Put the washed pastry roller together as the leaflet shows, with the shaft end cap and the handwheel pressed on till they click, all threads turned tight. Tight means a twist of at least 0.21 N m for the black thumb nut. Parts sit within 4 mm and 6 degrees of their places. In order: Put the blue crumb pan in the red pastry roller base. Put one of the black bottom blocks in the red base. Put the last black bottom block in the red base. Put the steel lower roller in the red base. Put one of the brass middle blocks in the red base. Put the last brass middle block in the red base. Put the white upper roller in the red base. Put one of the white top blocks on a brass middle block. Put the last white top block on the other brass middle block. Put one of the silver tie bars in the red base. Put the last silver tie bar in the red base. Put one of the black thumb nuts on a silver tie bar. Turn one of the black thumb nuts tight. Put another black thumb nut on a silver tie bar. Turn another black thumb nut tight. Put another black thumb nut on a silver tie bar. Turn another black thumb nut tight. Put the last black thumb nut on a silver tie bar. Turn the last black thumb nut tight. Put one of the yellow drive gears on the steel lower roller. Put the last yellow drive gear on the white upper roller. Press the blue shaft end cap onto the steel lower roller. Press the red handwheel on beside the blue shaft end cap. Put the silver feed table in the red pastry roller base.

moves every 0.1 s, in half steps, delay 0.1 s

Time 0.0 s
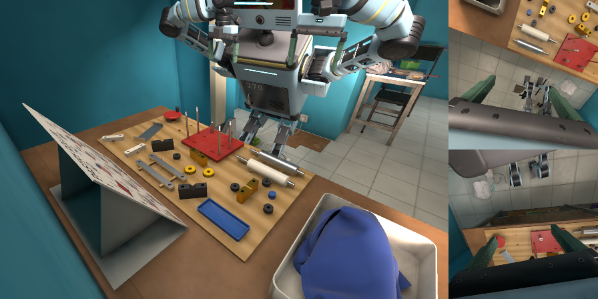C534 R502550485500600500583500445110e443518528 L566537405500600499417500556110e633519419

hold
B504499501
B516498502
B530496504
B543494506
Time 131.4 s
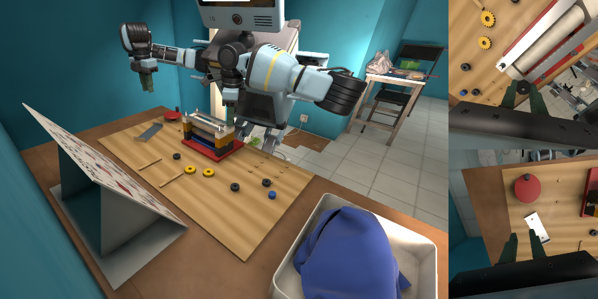C534 R423578468500600501584501445025e398548536 L510586411500600499514501599025e577547377

L500500500500402500500e503478503
L500500500501402498500
L500500500501402498500
L500500500500400500500
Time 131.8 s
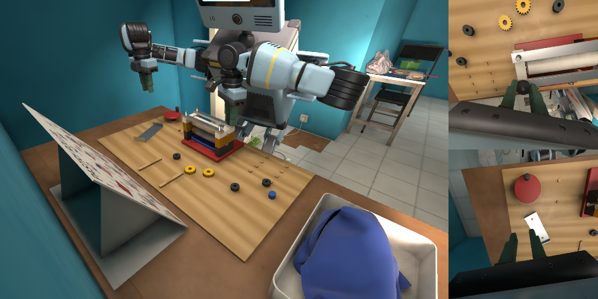C534 R423578468500600501584501445025e398548536 L510586411501600499440501580029e578543377

L500500500500400500500e505478504
L502500501500402500500
L500498500500402500500
L500500500500402500500
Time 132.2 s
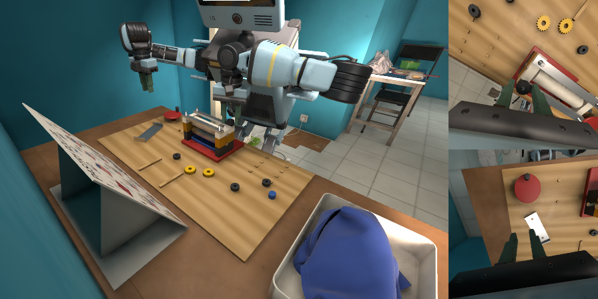C534 R423578468500600501584501445025e398548536 L510586411500600499403501526035e579540378

L500500500500402500500e505482504
L500500500500402500500
L500498500500402500500
L500500500500402500500e507478505
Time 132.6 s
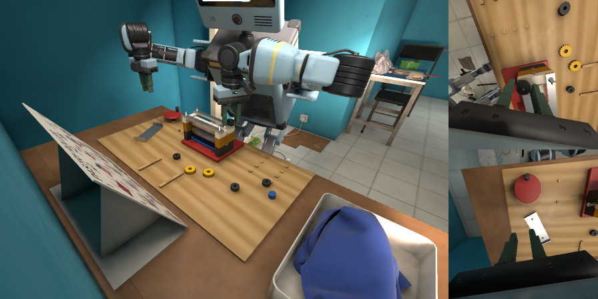C534 R423578468500600501584501445025e398549536 L510586411500600499417500445035e580536379

L500500500500400500500
L500500500500400500500
L500500500500402500500e504480506
L500500500500402500500
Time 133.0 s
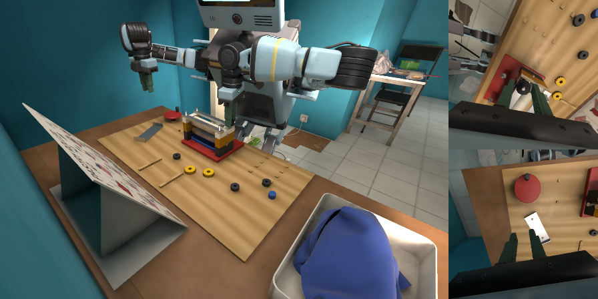C534 R423578468500600501584501445025e398548536 L510586411500600500478500403035e581531380

L500500500500402500500
L500500500500408500500e503478508
L500500500500444500500
L500498500500482500500
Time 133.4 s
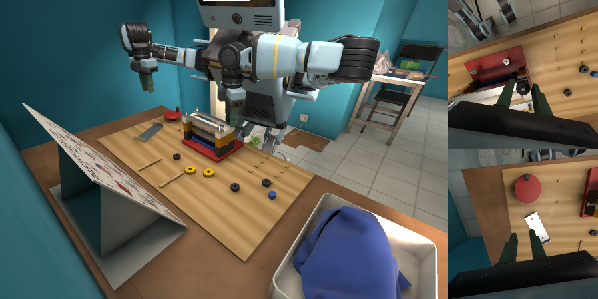C534 R423578468500600501584501445025e398548536 L510586410499600499540500408035e581528381

L500500500
L498500499500500500500
L500500500500500500480
L500500500500506500500
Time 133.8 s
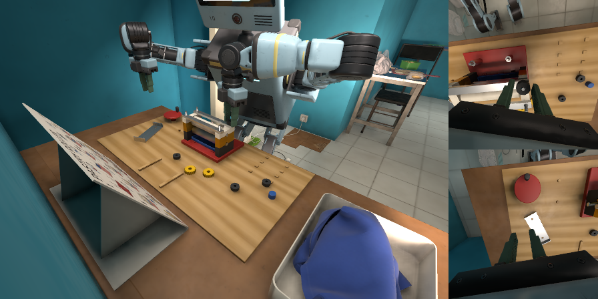C534 R423578468500600501584501445025e398548536 L509586410499600499548500412033e581527382

L500500500500518500500
L500500500500548500500
L500500500500576500500
L500500500500588500500e498516495
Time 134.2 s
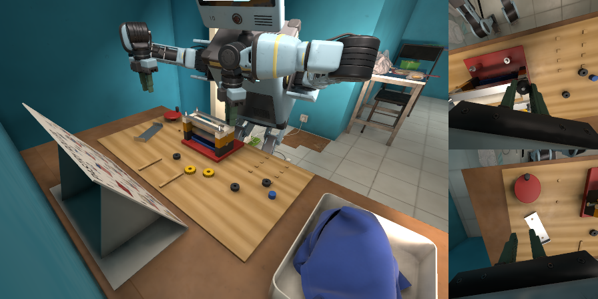C534 R423578468500600501584501445025e398548536 L509586410500600499523499403026e581530380

L500500500500592500500
L500500500500592500500
L500500500500592500500e498514495
L500500500500592500500
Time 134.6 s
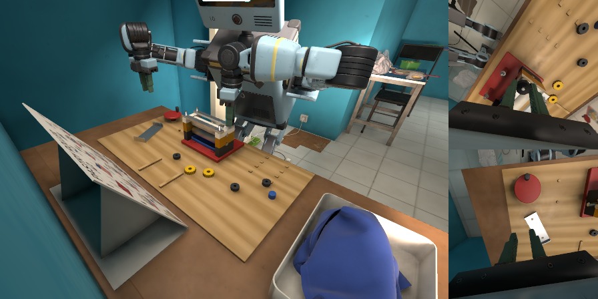C534 R423578468500600501584501445025e398548536 L509586410500600500455500411026e580533379

L500500500500592500500
L500500500500592500500
L500500500500592500500e497514497
L500500500502592501500
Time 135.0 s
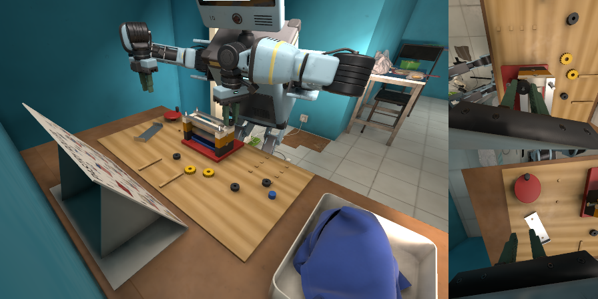C534 R423578468500600501584501445025e398548536 L510586410501600499408500461026e579537378

L500500500502590501500
L500500500500584500500e497514497
L500500500500576500500
L500500500500562500500
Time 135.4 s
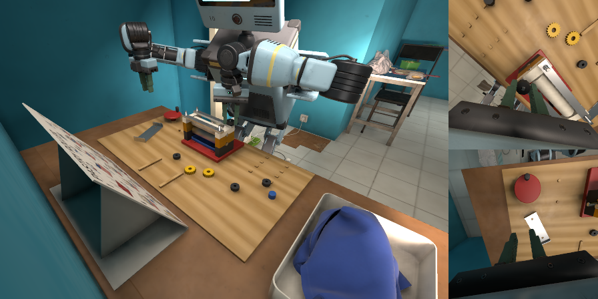C534 R423578468500600501584501445025e398548536 L510586411501600499403501526026e578541378

L500500500500550500500
L500500500500536500500
L500500500500526500500
Le504496500
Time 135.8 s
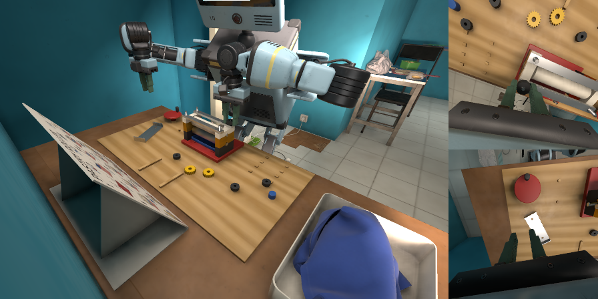C534 R423578468500600501584501445025e398548536 L510586411501600499416501555026e578543377

L500500500500504500500
hold
hold
L500500500500538500500
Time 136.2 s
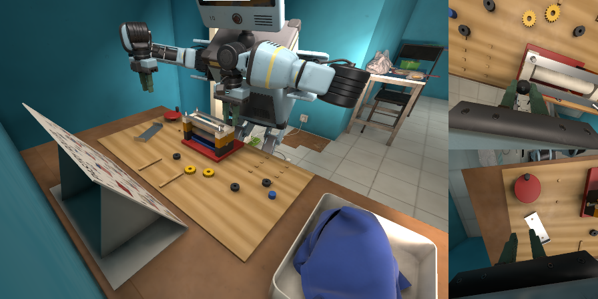C534 R423578468500600501584501445025e398548536 L510586411501600499420502560026e578543377

L500500500500572500500e502506496
L500500500500566500500
L500500500500544500500
L500500500500524500500
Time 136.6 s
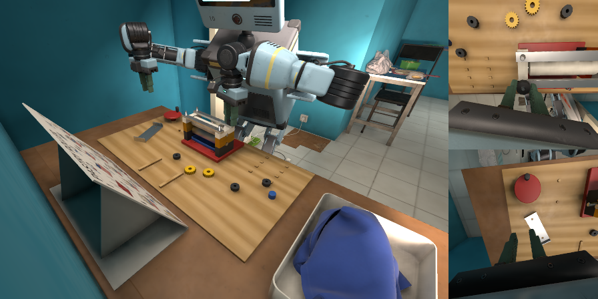C534 R423578468500600501584501445025e398548536 L510586411501600498451502587026e577544377

hold
hold
L500500500500522500500
L500500500500542500500
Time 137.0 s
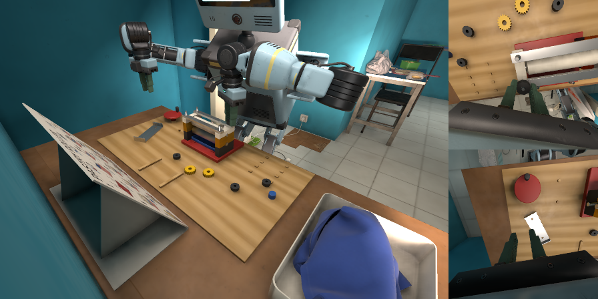C534 R423578468500600501584501445025e398548536 L510586411501600498459502591026e577545377

L500500500500540500500
L500500500500528500500
L500500500500514500500
hold
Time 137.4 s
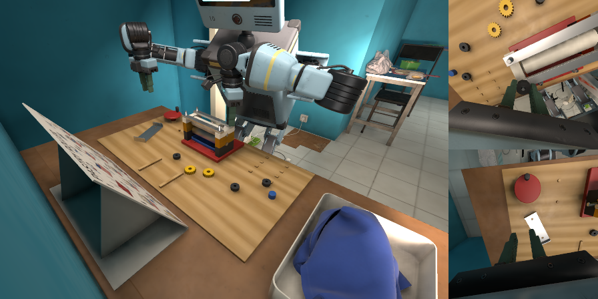C534 R423578468500600501584501445025e398548536 L510586411501600498484502599026e577546377

hold
L500500500500522500500
L500500500500540500500
L500500500500536500500e503500499
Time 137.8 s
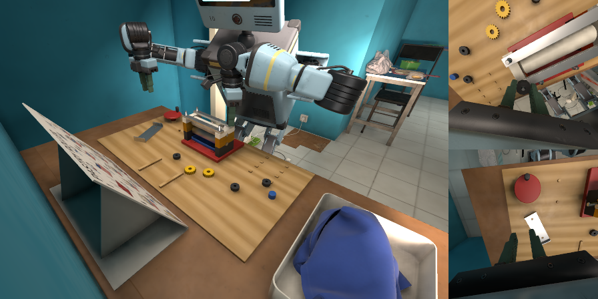C534 R423578468500600501584501445025e398548536 L510586411501600498495502600026e577547377

L500500500500526500500
L500500500502516501500
hold
L500500500500502500500
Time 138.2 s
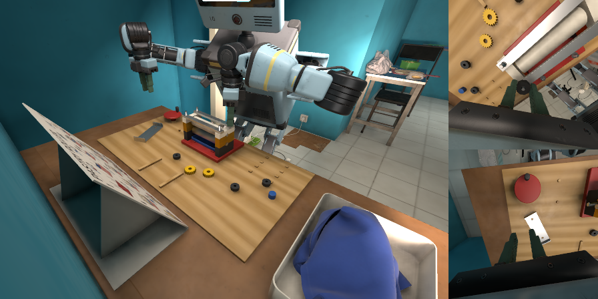C534 R423578468500600501584501445025e398549536 L510586411500600498510502599026e577547377

hold
L500500500500504500500
L500500500500522500500
L500500500500540500500
L500500500500530500500
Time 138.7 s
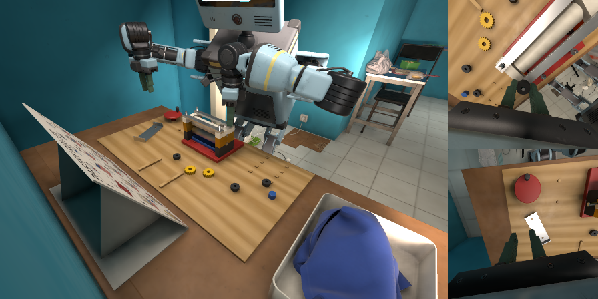C534 R423578468500600501584501445025e398549536 L510586411500600498525502597026e577548377

L500500500500512500500
hold
hold
R500500500500500500514 L500500500500504500513
hold
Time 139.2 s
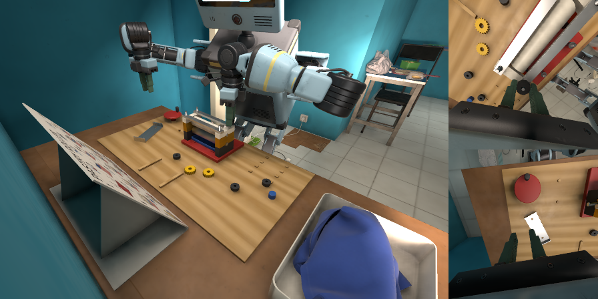C534 R423578468500600501584501445025e398548536 L510586411500600498528502596026e577548377

hold
hold
R502502496500502500500 L500496500
R507504488500506500500 L500488500
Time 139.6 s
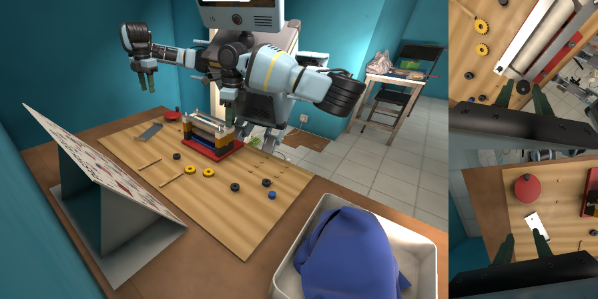C534 R423578468500600501583501445039e398548536 L510586411500600498530502595039e577548377

R516510472500514500500 L500476500500494500500
R527518453500526500500 L500466500500486500500
R538526433500536500500 L501458498500476500500
R547532418500544500500e502492409 L501456498500464500500e501464507
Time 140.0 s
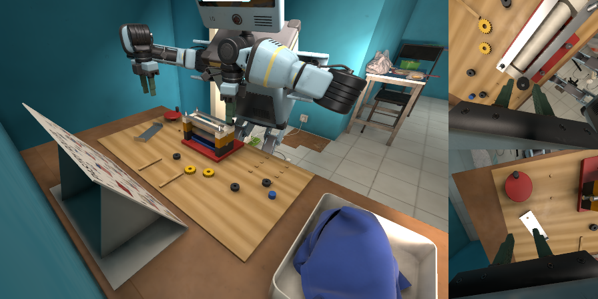C534 R428581460500600501574501433039e398548524 L510580411500600498523502597039e576544377

R552536409500548500500e511494400 L502462496500452500500e506462507
R554536406499550502500e518496394 L505474493500444500500e519460506
R555538404500550500500e524500395 L508488486500440500500e525462507
R555538404498552499500e531502398 L513500480500438500500e529476504
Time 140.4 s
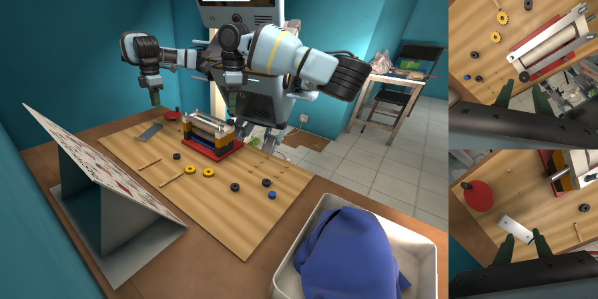C534 R437588443499600501549502413039e400547507 L510573410500600498491502600039e578537379

R554538406497552501500 L515508476502438501500e533492499
R555536404497550501500 L516514474500440500500
R554536406498548499500 L518516473500440500500
R552540411498548499500 L518518473500438500500
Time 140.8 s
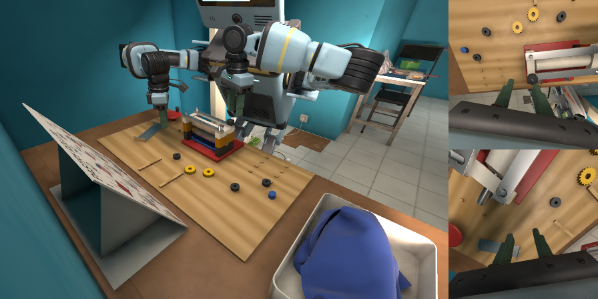C534 R449596422499600501513501401039e408548485 L513574405501600499446501584039e584534379

R544538423497542501500 L516516472499438502500
R533532438499532502500 L516516472499440502500e530496502
R522526459500522500500 L518516473500440500500
R511518481498512499500 L518516473500440500500
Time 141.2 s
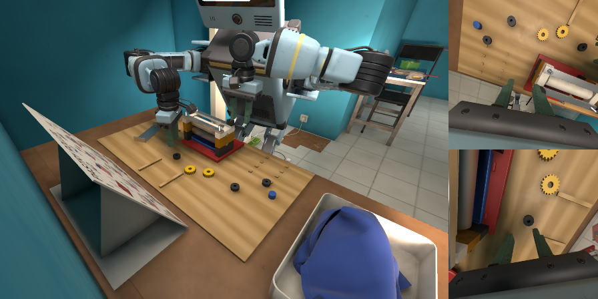C534 R460605404499600502480501402039e420552467 L518579398500600499411501545039e592535379

R503510493 L516516472500438500500
R502504496 L516516472500438500500
L518516473500440500500
R500500500 L518518473500440500500e527500503
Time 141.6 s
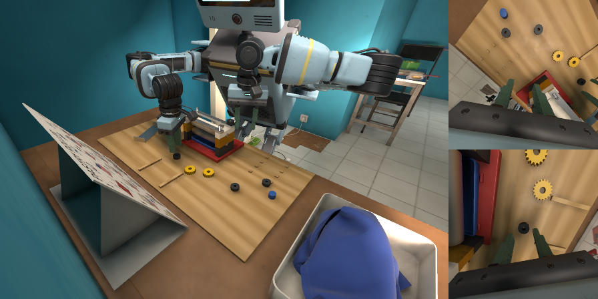C534 R461607402500600501476501403039e421553467 L522582392500600499400500500039e598537379

L516516472500438500500
L517514470500438500500
L516516472500440500500
L518518473500440500500
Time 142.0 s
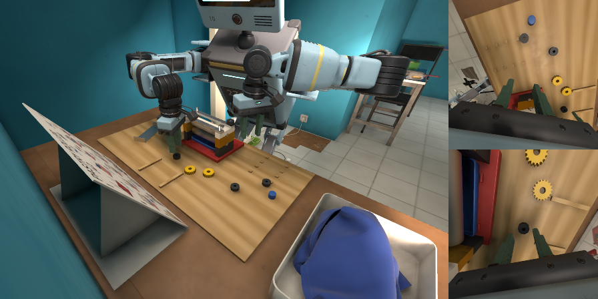C534 R461607402500600501476501403039e421553467 L525586385500600499411500454039e603538379

L518516473498440499500
L519516471498438499500
L516516472500438500500
L516516472500440500500
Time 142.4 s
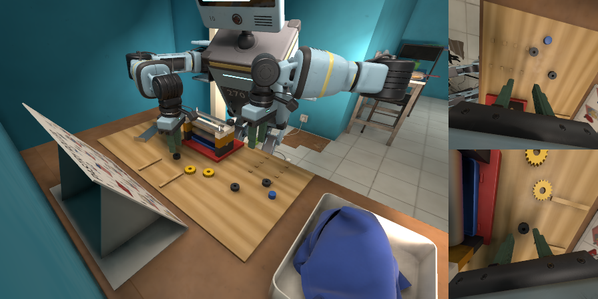C534 R461607402500600501476501403039e421553467 L529589380500600499437499422039e606539379

L516516472500440500500
L518518473500438500500
L518516473500438500500
L516516472499440502500
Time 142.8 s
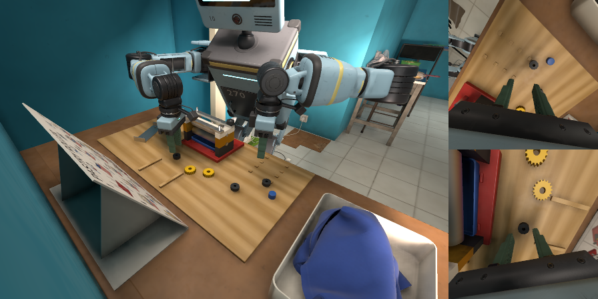C534 R461607402500600501476501403039e421553467 L533593374500600499479499402039e609542380

L516518474500440500500e512504503
L514520478500438500500e512502503
L510524482498440499500e510502502
L507530488500444500500
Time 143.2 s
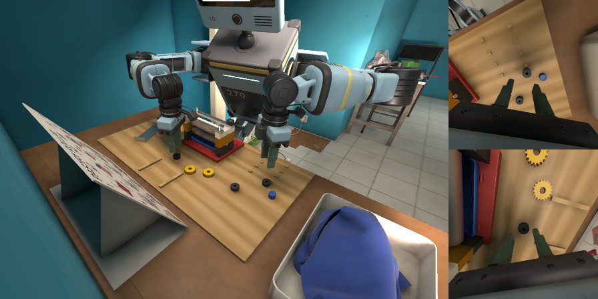C534 R461607402500600501476501403039e421553467 L536597368500600499526499404039e613543380

L505532493500450500500
L503532499500460500500
L500526500500474500500
L500518500500486500500
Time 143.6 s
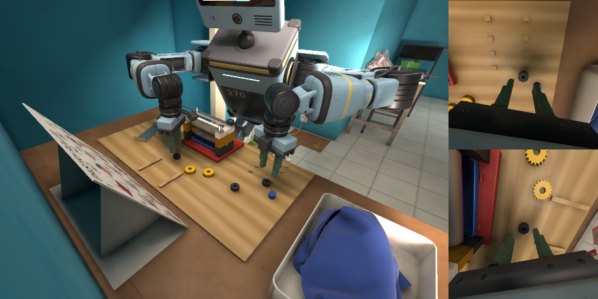C534 R461607402500600501476501403039e421553467 L537604366500600499562500422039e613546380

L500510500
L500504500
L500500500500500500500
hold
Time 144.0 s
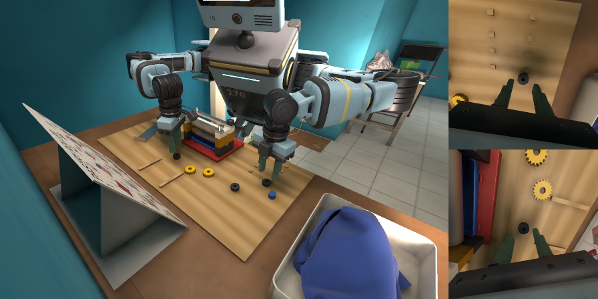C534 R461607402500600501476501403039e421553467 L537606366500600499565500424039e613546380

hold
R500508500
R500516500
R500528500500502500500
R498534499
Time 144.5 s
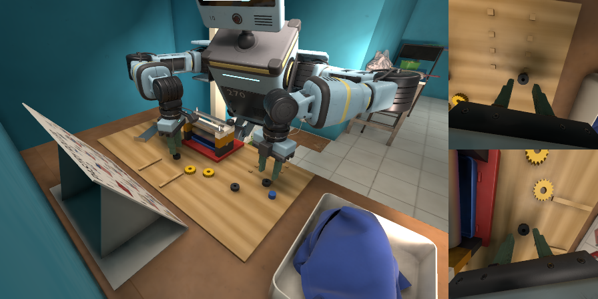C534 R461610402500600501476501403039e421554467 L537606366500600499565500424039e613546380

R498534499
R500528500
R500518500
R500510500
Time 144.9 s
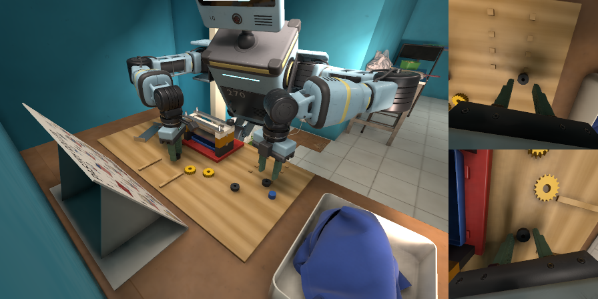C534 R461616402500600501475501403039e421557467 L537606366500600499565500424039e613546380

hold
hold
hold
R500500500500500500472
hold
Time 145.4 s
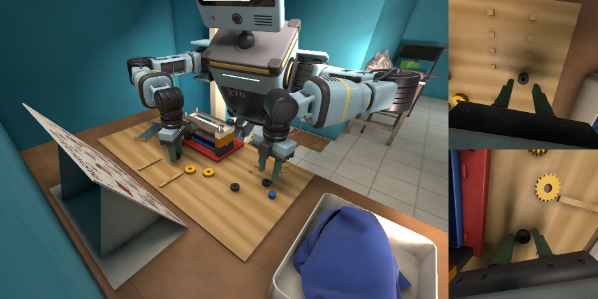C534 R461617402500600501475501403038e421558467 L537606366500600499565500424039e613546380

hold
hold
R500496500
R500488500
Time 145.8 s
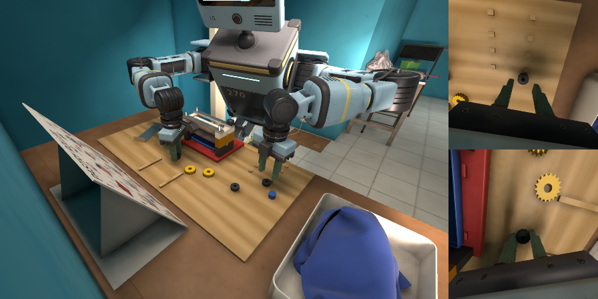C534 R460617402500600501475501403026e421558467 L537606366500600499565500424039e613546380

R500472500500496500500
R500452500500490500500
R500430500500482500500
R500410500500472500500
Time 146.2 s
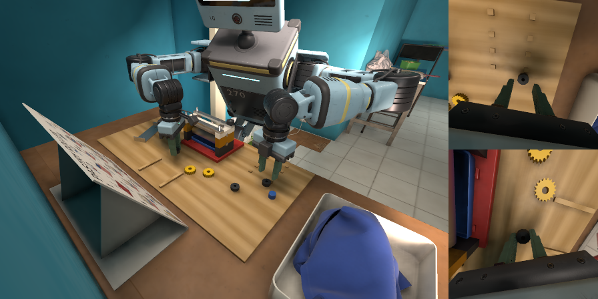C534 R461609402500600500481500402026e420555467 L537606366500600499565500424039e613546380

R501400503500464500500e506446501
R504400506500460500500e508444501
R509408519500458500500 L500500500
R517424540500456500500
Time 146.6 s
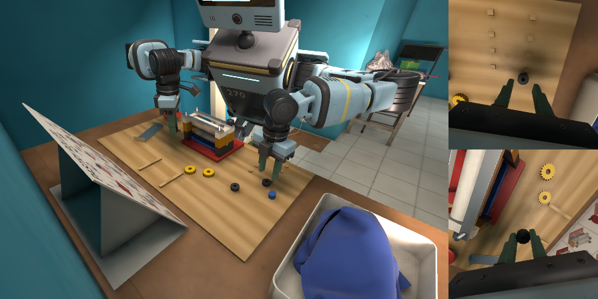C534 R461587403500600500509500400026e421544467 L537606366500600499565500424039e613546380

R526442561500456500500
R533458580502458501500
R539468591502458501500
R541476596500458500500e479482534
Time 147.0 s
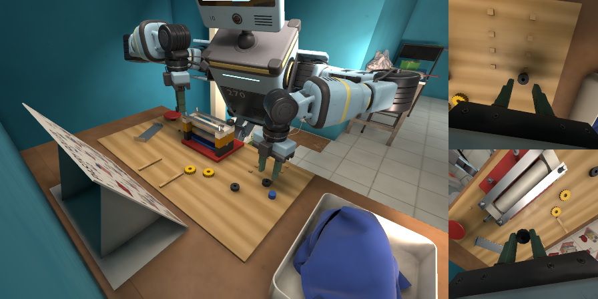C534 R469574420499600499545500411026e417537474 L537606366500600499565500424039e613546380

R537486590501458498500e484468537
R533502580503460499500e487476529
R525516559503466499500e491496516
R516528538501474498500
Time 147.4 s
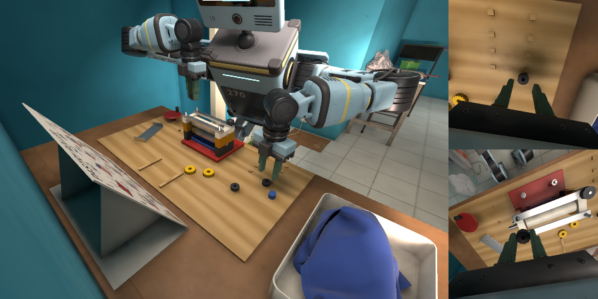C534 R475573436499600499567500426026e415533479 L537606366500600499565500424039e613546380

R509530519501484498500
R503522508
R501514503502498501500
hold
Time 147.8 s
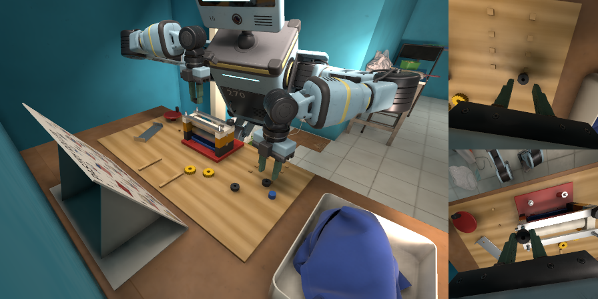C534 R477579440500600500575500434026e413536480 L537606366500600499565500424039e613546380

R501502498
hold
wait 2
R500502500
R498504499
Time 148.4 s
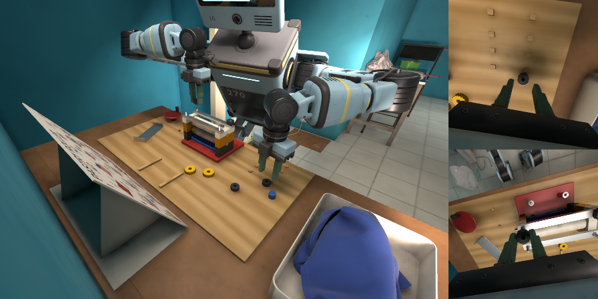C534 R477579440499600500575500434026e413536480 L537606366500600499565500424039e613546380

R499508497
R501510498
R500512500
R500512500
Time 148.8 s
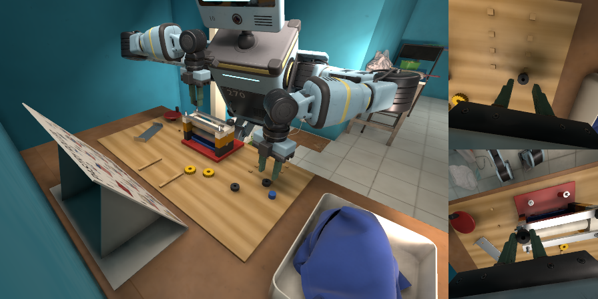C534 R477581439499600500575500434026e413537480 L537606366500600499565500424039e613546380

R500512500
R500510500
R500510500
R500510500
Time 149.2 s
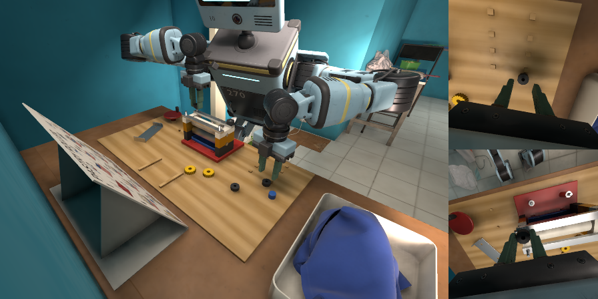C534 R477584439499600500575501434026e413539480 L537606366500600499565500424039e613546380

R500510500
R500510500
R500508500
hold
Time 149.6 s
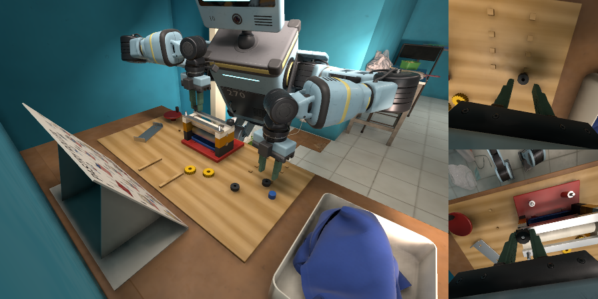C534 R477586439499600500575500434026e413540479 L537606366500600499565500424039e613546380

hold
R500502500498542499500
R500502500500584500500e502482505
R500502500500598500500
R500502500500598500500
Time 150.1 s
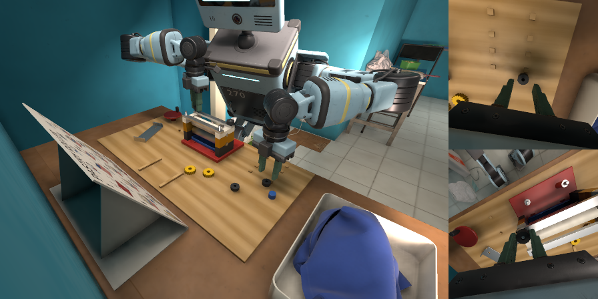C534 R477586439499600500551500414026e413538480 L537606366500600499565500424039e613546380

R500502500500600500500e503476508
R502500501500600500500
R502500501500598500500
R500500500500598500500e506476507
